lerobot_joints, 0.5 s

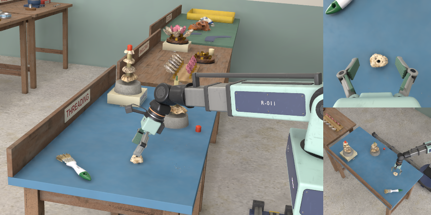R joints 31 77 68 68 22 -61 124, 642 -269 48, 41 13 -90, 30 -95 0, 91. Torso joints 696. Base. Camera 300 1162 730, 17 -93 -33, -98 -20 7
{"j1.pos": 31.0, "j2.pos": 77.1, "j3.pos": 67.9, "j4.pos": 67.9, "j5.pos": 22.0, "j6.pos": -61.3, "j7.pos": 123.5, "grip.pos": 95, "t1.pos": 695.9, "forward.pos": 0.0, "left.pos": 0.0, "turn_left.pos": 0.0}

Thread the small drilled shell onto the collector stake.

{"j1.pos": 30.8, "j2.pos": 77.0, "j3.pos": 68.0, "j4.pos": 68.0, "j5.pos": 22.1, "j6.pos": -61.3, "j7.pos": 123.2, "grip.pos": 95, "t1.pos": 695.9, "forward.pos": 0.0, "left.pos": -0.1, "turn_left.pos": 0.0}
